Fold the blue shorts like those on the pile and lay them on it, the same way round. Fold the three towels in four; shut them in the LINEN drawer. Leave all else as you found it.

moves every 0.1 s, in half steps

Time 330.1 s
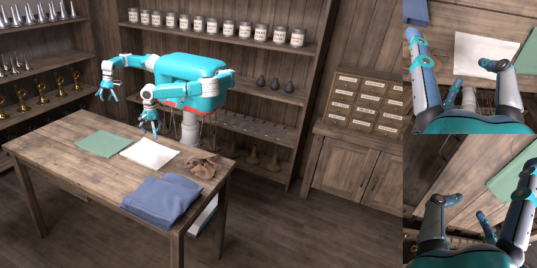C530 R349697700487596477452473417039t500474623i596500608m500526623r408500612e369655781 L441689585500600500407500463045t500529623i592500612m500471623r404500608e514625581

R459520574491498505500 L491504505500518500500
R474532571489498505500 L491506505500518500500
R497546564487500509500e595564548 L491506505500520500500
R524560552483500511500 L490504507500520500500
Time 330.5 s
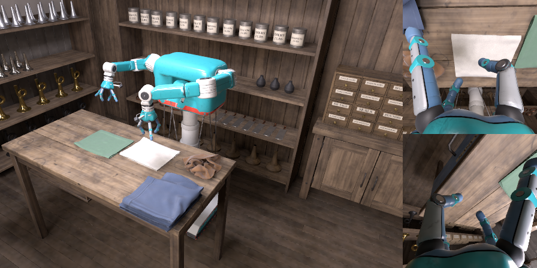C530 R345705714482593468454463419039t500474623i596500608m500526623r408500612e387667793 L439690586500600500403500477045t500529623i592500612m500471623r404500608e511626581

R541564541481500512500 L490504504499520501500
R546566537481500512500 L490506504499520501500
R546566537480500511500 L491506505500520500500
R546568537480500511500 L490506507500518500500
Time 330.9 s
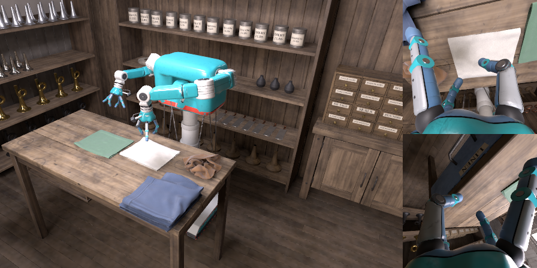C530 R354720722475585454458448426039t500474623i596500608m500526623r408500612e414678799 L437692587500600500400500492045t500529623i592500612m500471623r404500608e509628582

R546568537483500511500 L489504505500518500500
R547568538483500511500e626528483 L489504505500520500500
R546568537480500511500e621532468 L490506504500520500500
R543570531480500511500e600520469 L490506504500520500500
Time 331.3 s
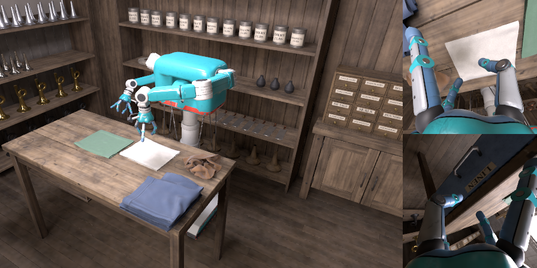C530 R364735730468575443463434434039t500474623i596500608m500526623r408500612e441683796 L435694587500600500400500506045t500529623i592500612m500471623r404500608e507629583

R540574520483500511500e570514472 L491504505500520500500
R537578504484500509500e549522470 L490504507500520500500
R531580490484498509500e532532464 L489506505500518500500
R528580477486498508500e521540458 L490506504500518500500
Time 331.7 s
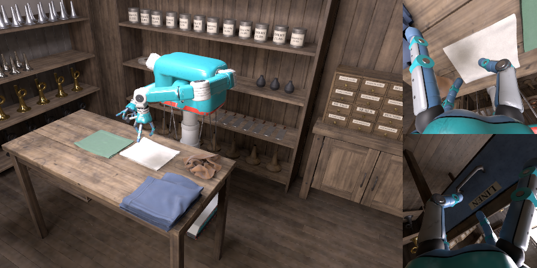C530 R371753730463565434468424443039t500474623i596500608m500526623r408500612e453688790 L432695589500600500402500521045t500529623i592500612m500471623r404500608e504631584

R523576472487500507500e516544455 L490504504499518501500
R521566475490500507500e513540458 L490504504499516501500
R516552482493498507500e508534462 L493502504500514500500
R512538486496498504500 L496502504500510500500
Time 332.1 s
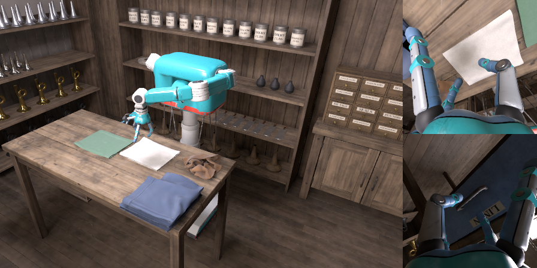C530 R375766724460558429472419449039t500474623i596500608m500526623r408500612e456696781 L430696589500600500405500532045t500529623i592500612m500471623r404500608e502632585

R506522492496500501500 L497500503500506500500
R503508497
hold
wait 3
R500498500 L501500499
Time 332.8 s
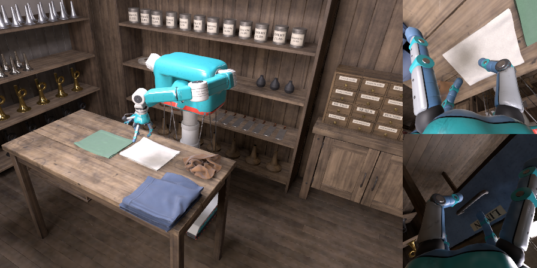C530 R375768724460557428472418450039t500474623i596500608m500526623r408500612e456699778 L430697589500600500406500534045t500529623i592500612m500471623r404500608e502632585

hold
hold
hold
R492498497
R485500492
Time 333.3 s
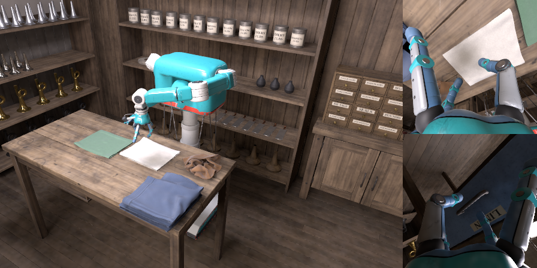C530 R375768723460557428472418450039t500474623i596500608m500526623r408500612e456699778 L430697589500600500406500534045t500529623i592500612m500471623r404500608e502632585

R479504487
R475506482
R474506481501500501500
R475510479
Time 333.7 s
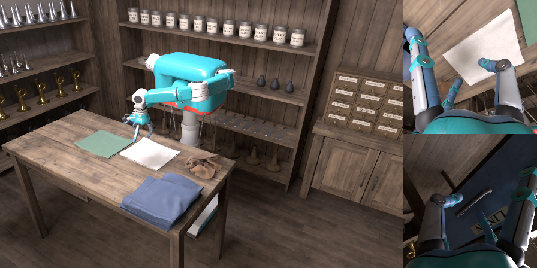C530 R370770720460557429472418450039t500474623i596500608m500526623r408500612e451702777 L430697589500600500406500534045t500529623i592500612m500471623r404500608e502632585

R479512478
R481512477
R485512481
R492510486
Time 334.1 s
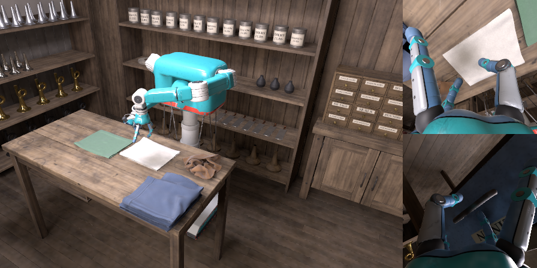C530 R365773715460557429472418450039t500474623i596500608m500526623r408500612e446705775 L430697589500600500406500534045t500529623i592500612m500471623r404500608e502632585

R497504491
hold
R501498501
hold
Rt500504500m500495500
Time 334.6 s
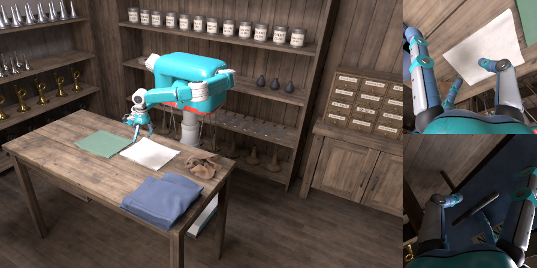C530 R365774714460557429472418450039t500474623i596500608m500526623r408500612e445706774 L430697589500600500406500534045t500529623i592500612m500471623r404500608e502632585

Rt500505500m500494500
Rt500505500
Rt500505500m500494500
Rt500505500m500494500
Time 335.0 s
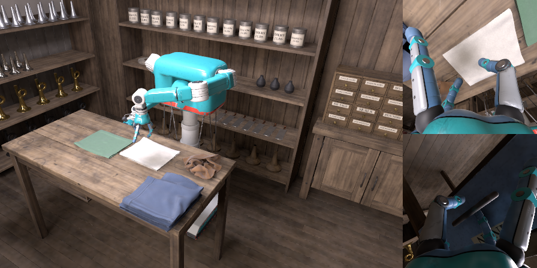C530 R365774714460557429472418450026t500480623i596500608m500520624r408500612e445706774 L430697589500600500406500534045t500529623i592500612m500471623r404500608e502632585

Rt500505500m500494500
Rt500505500m500494500
Rt500505500m500494499
Rt500505500m500494499
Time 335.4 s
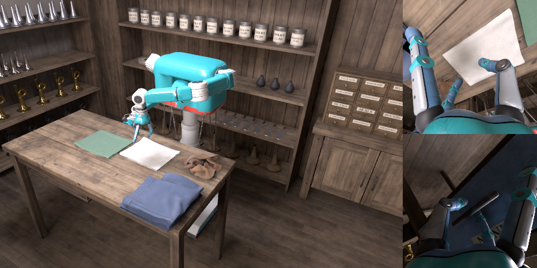C530 R365774714460557429472418450013t500486623i596500608m500513623r408500612e445706774 L430697589500600500406500534045t500529623i592500612m500471623r404500608e502632585

Rt500505500m500494500
Rt500505500m500495500
Rt500505500m500495500
Rt500505500m500494500
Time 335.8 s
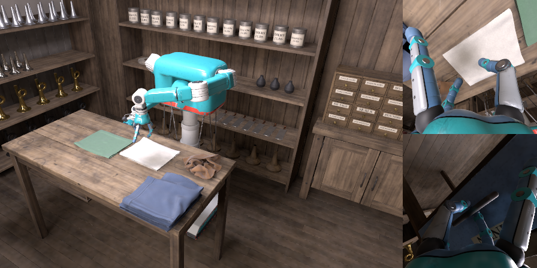C530 R365774714460557429472418450002t500492623i596500608m500508623r408500612e445706774 L430697589500600500406500534045t500529623i592500612m500471623r404500608e502632585

Rt500505500m500495500
Rt500502499m500498499
Rt500508495i498500501m500487492r497500497
Rt500517489i496500503m500475482r499500499
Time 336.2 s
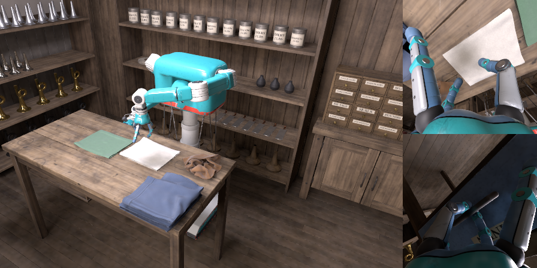C530 R365774714460557429472418450000t500495622i595500609m500504623r408500612e445706774 L430697589500600500406500534045t500529623i592500612m500471623r404500608e502632585

Rt500519487i495500504m500473479r503500503
Rt500517489i495500504m500475481r505500504
Rt500523482i495500504m500467469r505500503
Ri495500504r504500503
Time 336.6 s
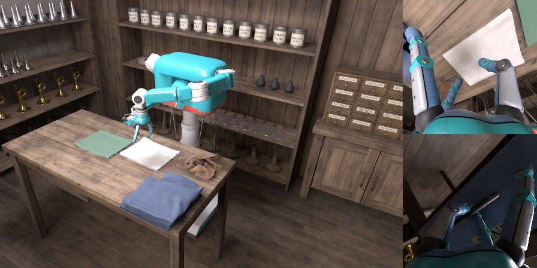C530 R365774714460557429472418450000t500498621i590500614m500502622r414500616e445706774 L430697589500600500406500534045t500529623i592500612m500471623r404500608e502632585

Ri494500504r503500502
Ri494500504r504500503
Ri494500504r502500501
Ri494500503
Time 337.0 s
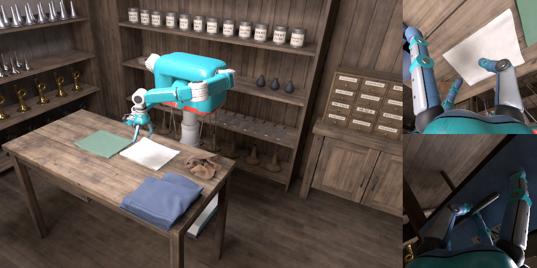C530 R365774714460557429472418450000t500498621i583500618m500503622r417500619e445706774 L430697589500600500406500534045t500529623i592500612m500471623r404500608e502632585

Ri494500503
Ri495500503
Ri495500502r496500498
hold
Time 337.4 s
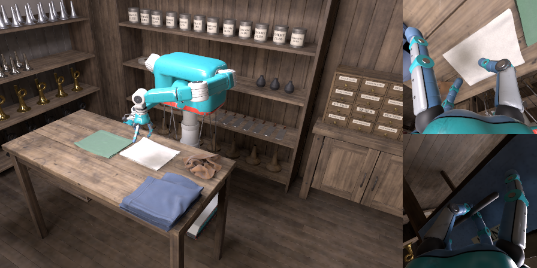C530 R365774714460557429472418450000t500498621i577500621m500503622r419500620e445706774 L430697589500600500406500534045t500529623i592500612m500471623r404500608e502632585

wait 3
R501494501
hold
Rr501500500
hold
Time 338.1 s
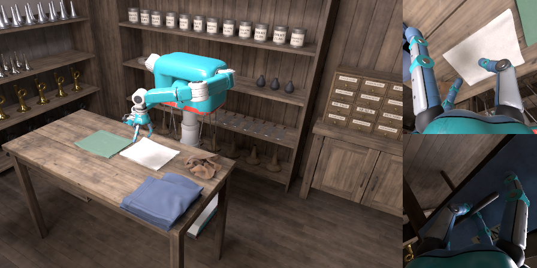C530 R365774714460557429472418450000t500498622i575500622m500502622r417500618e445706774 L430697589500600500406500534045t500529623i592500612m500471623r404500608e502632585

Rr501500501
Rr504500502
R504496507
R505496511r501500501
R509496519r502500501
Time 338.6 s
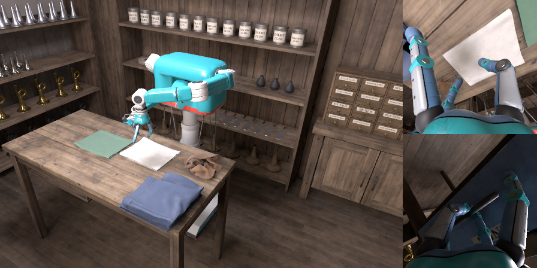C530 R365774714460557429472418450000t500498621i575500622m500503622r420500620e446706774 L430697589500600500406500534045t500529623i592500612m500471623r404500608e502632585

R515494527
R520494536m500467468r499500499
R524494540r500500499
R523494542r501500500
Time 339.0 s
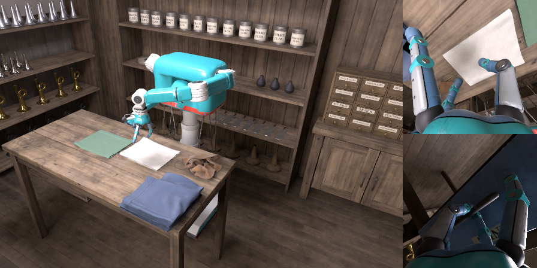C530 R367774718460557429472418450000t500499621i575500622m500503623r420500620e448704775 L430697589500600500406500534045t500529623i592500612m500471623r404500608e502632585

R523494542r503500501
R524494540r504500502
R524494540
R523494542
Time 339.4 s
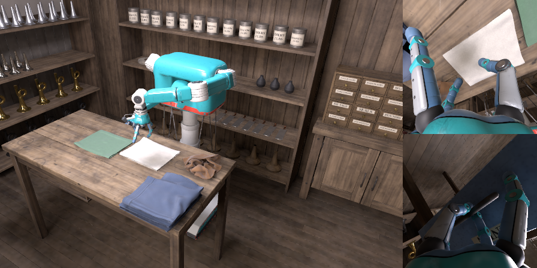C530 R371774724460557429472418450000t500499621i575500622m500503623r424500622e452702776 L430697589500600500406500534045t500529623i592500612m500471623r404500608e502632585

R524494543
R526494542
R526494542
R524494540
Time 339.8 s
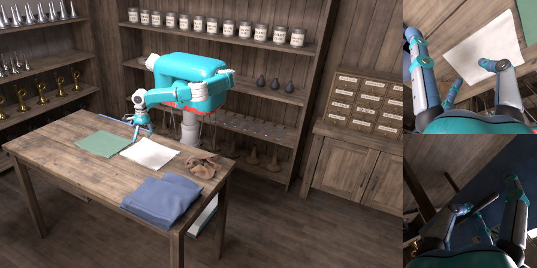C530 R374774730459557429472418450000t500499621i575500622m500503623r425500622e455701777 L430697589500600500406500534045t500529623i592500612m500471623r404500608e502632585

R524494540
R524494540
R526494542
R526494542
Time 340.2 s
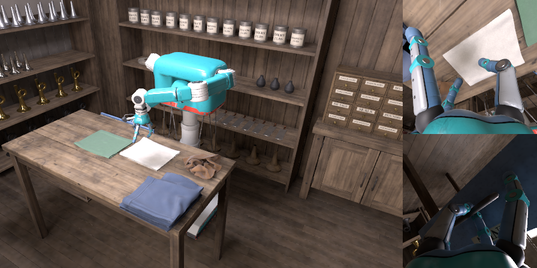C530 R378774736459557429473418450000t500499621i575500622m500503623r425500622e457699777 L430697589500600500406500534045t500529623i592500612m500471623r404500608e502632585

R526494542
R523494539
R523494536
R517494530
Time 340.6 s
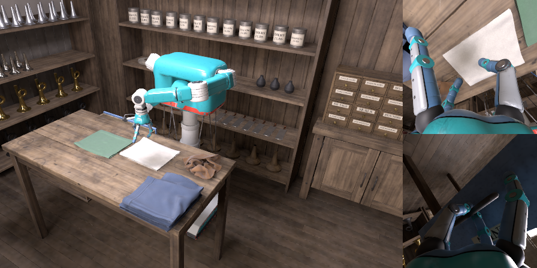C530 R381774742459557428473418450000t500499621i575500622m500503623r425500622e459698777 L430697589500600500406500534045t500529623i592500612m500471623r404500608e502632585

R515494525
R512494519499502499500
hold
hold
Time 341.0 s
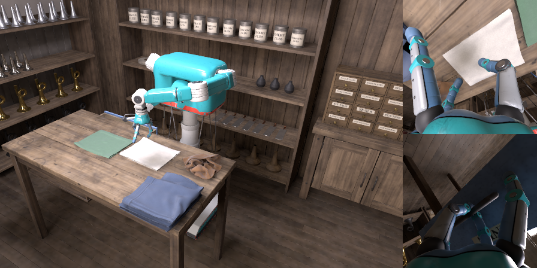C530 R382774743459556428472417451000t500499621i575500622m500503623r425500622e460697778 L430697589500600500406500534045t500529623i592500612m500471623r404500608e502632585

hold
R509494513501500499500
R511494517
R514494520
R513494523
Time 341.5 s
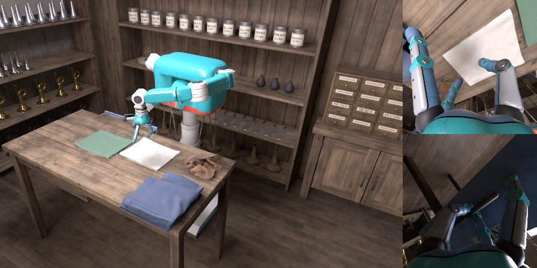C530 R382774744460557428472418451000t500499621i575500622m500503623r425500622e460697778 L430697589500600500406500534045t500529623i592500612m500471623r404500608e502632585

R515494525
R515492525503500500500
R515492525
R515494525
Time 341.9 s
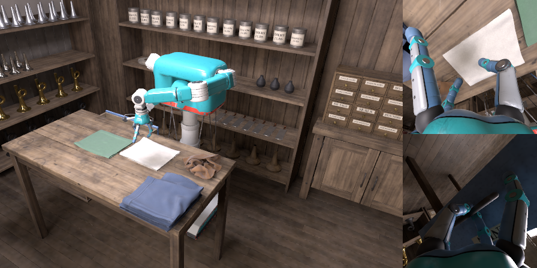C530 R383774746460557429472418450000t500499621i575500622m500503623r425500622e460696778 L430697589500600500406500534045t500529623i592500612m500471623r404500608e502632585

R515494525501502499500
R516492523
R515492522
R513492523
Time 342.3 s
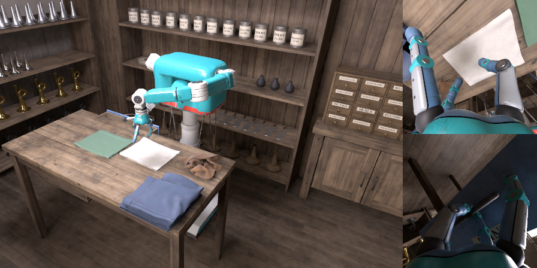C530 R385774748460558429471418450000t500499621i575500622m500503623r425500622e461696778 L430697589500600500406500534045t500529623i592500612m500471623r404500608e502632585

R515492525501500499500
R515492525
R515492525
R515492525
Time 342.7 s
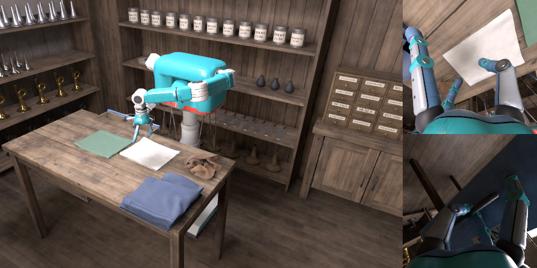C530 R386774751460558429471419450000t500499621i575500622m500503623r425500622e461695779 L430697589500600500406500534045t500529623i592500612m500471623r404500608e502632585

R515492525
R515492525
R515492525
R515492525503500500500
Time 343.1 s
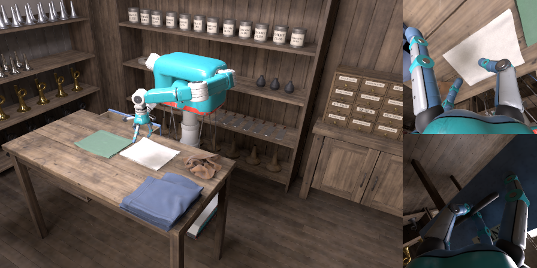C530 R387774753460558429471419449000t500499621i575500622m500503623r425500622e462695779 L430697589500600500406500534045t500529623i592500612m500471623r404500608e502632585

R516492523
R516492523501502499500
R515492525
R515492525501500499500
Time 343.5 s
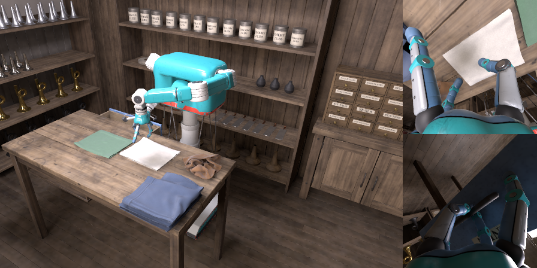C530 R388774755460559430471419449000t500499621i575500622m500503623r425500622e462694779 L430697589500600500406500534045t500529623i592500612m500471623r404500608e502632585

R515492525
R515492525
R516492523
R516492523501502499500
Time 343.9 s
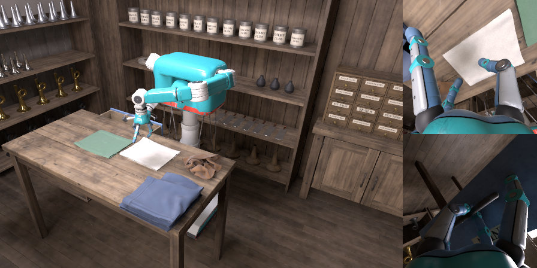C530 R389774757460559430471419449000t500499621i575500622m500503623r425500622e462694780 L430697589500600500406500534045t500529623i592500612m500471623r404500608e502632585

R515492525
R516492526
R516492526503500500500
R516492526
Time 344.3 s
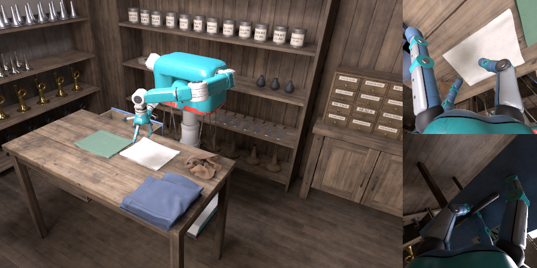C530 R391774759460560430471420448000t500499621i575500622m500503623r425500622e463693780 L430697589500600500406500534045t500529623i592500612m500471623r404500608e502632585

R516492523
R516490523
R516490523501500499500
R515492525
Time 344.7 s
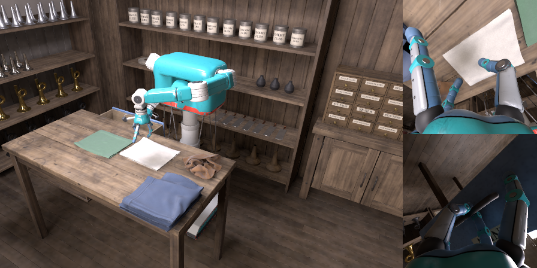C530 R392774761461560430471420448000t500499621i575500622m500503623r425500622e463692780 L430697589500600500406500534045t500529623i592500612m500471623r404500608e502632585

R515492525
R516490523501502499500
R518490525
R515492525
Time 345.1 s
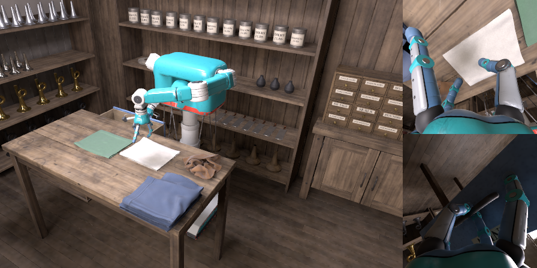C530 R393774764461560431470420448000t500499621i575500622m500503623r425500622e464692780 L430697589500600500406500534045t500529623i592500612m500471623r404500608e502632585

R516490523501500499500
R516490523
R515490525
R516490523
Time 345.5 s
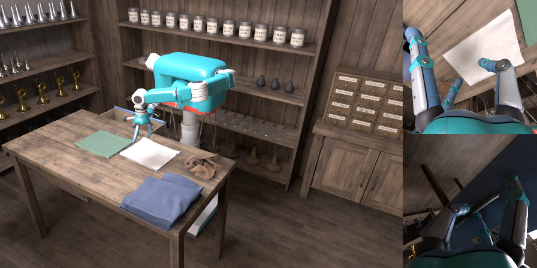C530 R394774766461560430470420447000t500499621i575500622m500503623r425500622e463692781 L430697589500600500406500534045t500529623i592500612m500471623r404500608e502632585

R518490525503502500500
R516490526e504486510
R518490525501500499500
R516490523
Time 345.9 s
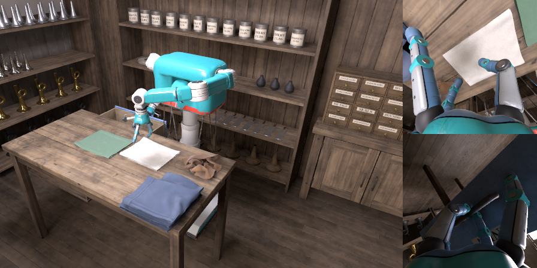C530 R396774768461561431470421447000t500499621i575500622m500503623r425500622e463690782 L430697589500600500406500534045t500529623i592500612m500471623r404500608e502632585

R516490523
R516490526
R516490526504500499500
R518490525
